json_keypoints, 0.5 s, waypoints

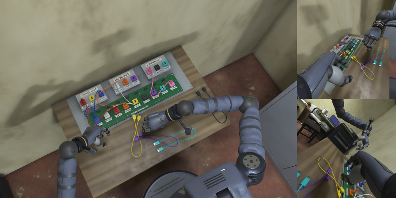R 446 28 139, 22 38 -90, -3 92 38, 14, tips 15 27 124, 15 67 126, 7 44 74, -10 40 66, -21 39 59. L 481 225 194, -29 -37 -89, -74 67 -4, 16, tips 15 -25 124, 15 -68 125, 7 -44 74, -10 -40 66, -21 -39 59. Base. Camera 152 223 1489, 30 -19 -94, -47 -88 3
{"right": {"points": [420.5, -17.9, 246.3, 446.8, 12.4, 132.0, 445.7, 43.5, 145.0], "thumb": [14.9, 26.8, 124.5], "index": [15.0, 67.1, 125.6], "middle": [6.7, 44.0, 73.8], "ring": [-9.8, 40.4, 65.8], "little": [-21.1, 39.4, 59.3]}, "left": {"points": [516.1, 269.2, 300.4, 468.1, 237.5, 193.5, 494.7, 213.2, 194.9], "thumb": [14.7, -24.9, 124.5], "index": [15.3, -68.0, 125.3], "middle": [6.5, -44.0, 73.7], "ring": [-10.0, -40.5, 65.7], "little": [-21.1, -38.7, 59.5]}, "base": [0.0, 0.0, 0.000]}

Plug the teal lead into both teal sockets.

{"right": {"points": [372.0, -46.9, 224.9, 418.5, 1.8, 124.2, 399.4, 28.0, 133.7], "thumb": [14.9, 27.0, 124.5], "index": [14.8, 67.2, 125.6], "middle": [6.6, 44.0, 73.9], "ring": [-9.9, 40.6, 65.7], "little": [-20.8, 39.5, 59.3]}, "left": {"points": [513.8, 247.3, 314.9, 462.8, 229.6, 206.3, 483.7, 200.2, 207.2], "thumb": [14.9, -24.9, 124.4], "index": [15.3, -67.3, 125.2], "middle": [6.4, -43.4, 73.1], "ring": [-10.0, -40.6, 65.8], "little": [-20.8, -38.6, 59.4]}}
